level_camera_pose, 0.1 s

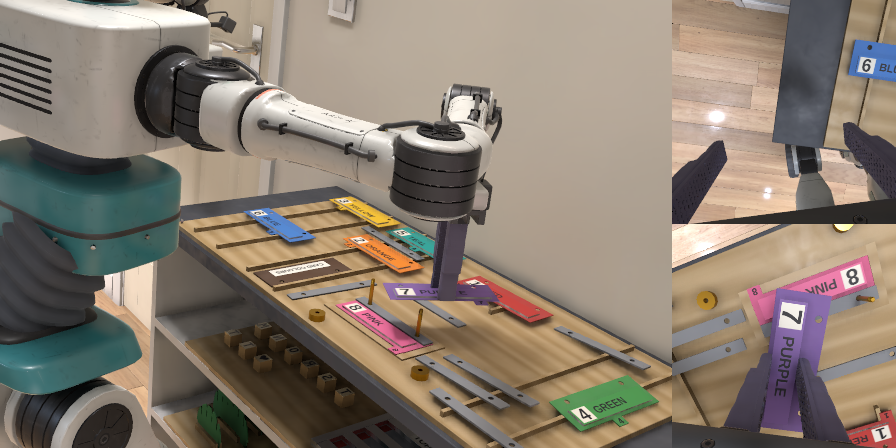R 210 509 1144, 2 100 -2, -14 2 99, 27. L -233 446 1586, 0 100 0, 79 0 -61, 128. Base. Camera 1399, 4 35 94, 99 -11 0
R553627536502600498486502599027 L442611646500600500579500439128 B500500500

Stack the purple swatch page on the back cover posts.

R544628537501600499529500596020
